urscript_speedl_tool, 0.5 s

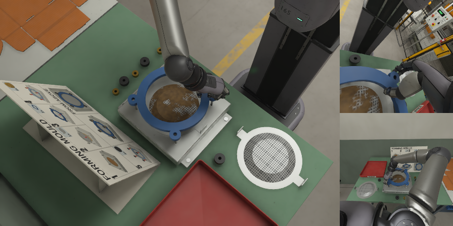R 88 872 430, -5 100 0, 100 5 4, 41, tips 12 13 105, 21 66 105, 4 66 105, -8 36 47. Base. Camera 991, -3 92 39, 100 3 0

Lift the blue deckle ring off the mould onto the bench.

speedl(in_tool([0.148, -0.130, -0.011, 0.01, 0.02, 0.00]), a=5)
rq_move(173)
set_thumb([0.000, 0.000, 0.000])
set_index([0.000, 0.000, 0.000])
set_middle([0.000, 0.000, 0.000])
set_ring([0.000, 0.000, 0.000])
set_base([0.000, 0.000, 0.000])
